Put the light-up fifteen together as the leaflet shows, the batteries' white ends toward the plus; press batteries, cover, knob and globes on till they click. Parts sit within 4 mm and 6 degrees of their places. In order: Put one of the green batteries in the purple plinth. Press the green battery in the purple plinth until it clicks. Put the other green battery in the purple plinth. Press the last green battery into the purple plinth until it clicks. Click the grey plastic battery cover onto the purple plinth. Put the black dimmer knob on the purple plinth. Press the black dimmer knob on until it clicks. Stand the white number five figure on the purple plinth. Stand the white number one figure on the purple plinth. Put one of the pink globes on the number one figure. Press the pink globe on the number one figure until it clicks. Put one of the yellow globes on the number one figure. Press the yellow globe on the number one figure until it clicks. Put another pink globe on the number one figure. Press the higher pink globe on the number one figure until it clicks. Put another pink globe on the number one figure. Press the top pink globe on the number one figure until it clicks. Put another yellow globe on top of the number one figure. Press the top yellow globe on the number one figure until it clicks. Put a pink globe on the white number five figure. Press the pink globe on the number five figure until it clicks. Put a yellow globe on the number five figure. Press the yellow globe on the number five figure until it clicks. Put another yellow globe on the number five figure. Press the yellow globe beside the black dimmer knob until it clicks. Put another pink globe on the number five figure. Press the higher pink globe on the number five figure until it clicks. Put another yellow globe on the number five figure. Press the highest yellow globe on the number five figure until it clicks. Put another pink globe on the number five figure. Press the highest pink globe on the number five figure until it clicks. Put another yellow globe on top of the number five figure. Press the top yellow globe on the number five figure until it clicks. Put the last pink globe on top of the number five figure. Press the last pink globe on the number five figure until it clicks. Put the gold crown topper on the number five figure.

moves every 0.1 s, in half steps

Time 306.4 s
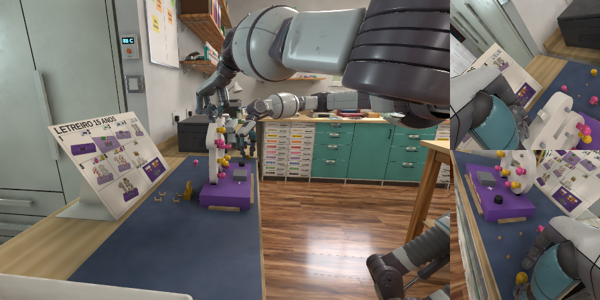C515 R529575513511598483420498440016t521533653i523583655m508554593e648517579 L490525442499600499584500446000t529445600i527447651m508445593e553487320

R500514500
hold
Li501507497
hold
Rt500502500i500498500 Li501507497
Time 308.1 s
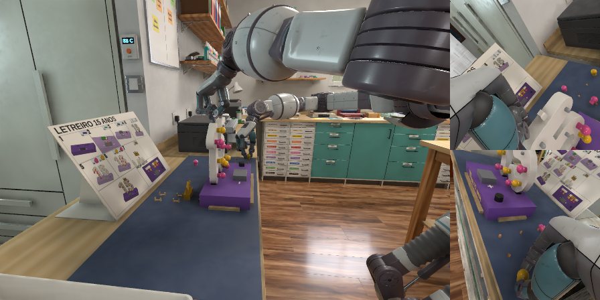C515 R529575513510598484420498440005t521540652i524575654m508554588e648517579 L490525442499600499584500446000t529446600i527447651m508445593e553487320

R516454482508494515500m500500496 Li500505497
R527446464516486530500
R535454445529478546500m500500496e544478512
R532468429535474560500e546482512
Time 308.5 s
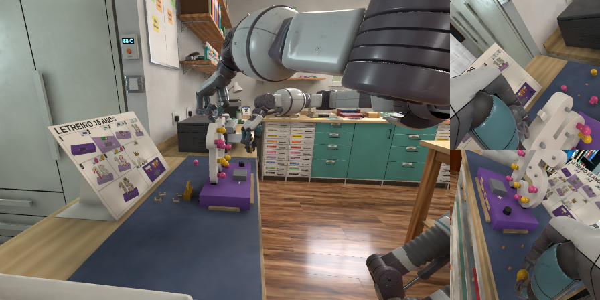C515 R532566506491599497427491432005t521540652i524575654m509554583e654513580 L490525442499600499584500446000t529445600i527447651m508445593e553487320

R523474418537472563500m500500496
R510474412537472563500 Li500506497
R492472404535470564500 Li501507497
R481468398535470562500m500502498
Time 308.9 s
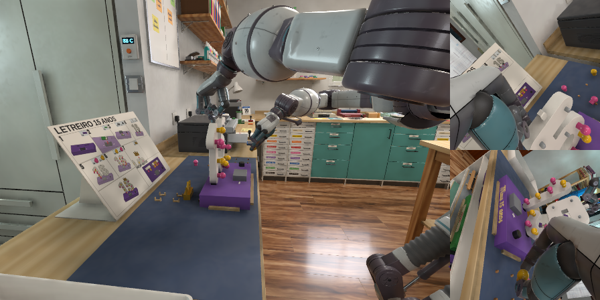C515 R533560491451586515447484417005t521540652i524575654m509554580e655514581 L490525442499600499584500446000t529445600i527447651m508445593e553488320

R471464393535472562500 Li501508497
R462462388535474562500e415546470 Li501508496
R454464389532474558500
R447464394530476552500
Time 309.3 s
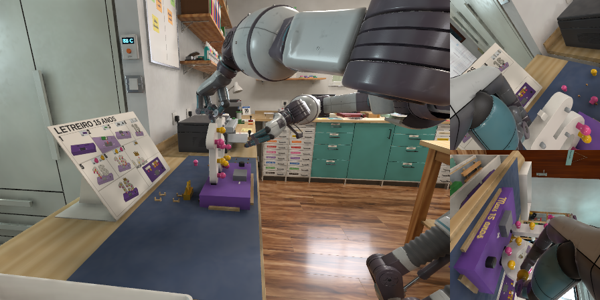C515 R525551468416551519471489405006t521540652i524575654m509556578e639523575 L490525442499600499584500446000t529446600i527447651m508445593e553487321

R439472410527480545500 Li501507496
R438476430521486535500
R448488463511492521500
R464498491
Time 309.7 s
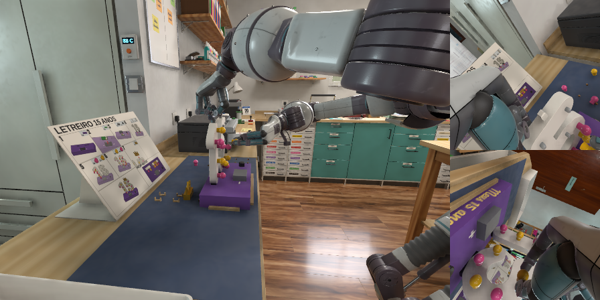C515 R511544449403521513486500401006t521540652i524575654m509556578e623531566 L489526442499600499584500446000t529445600i527448650m508445593e553487321

R482502505 Li501507497
R494500503500500502500
Li502508496
hold
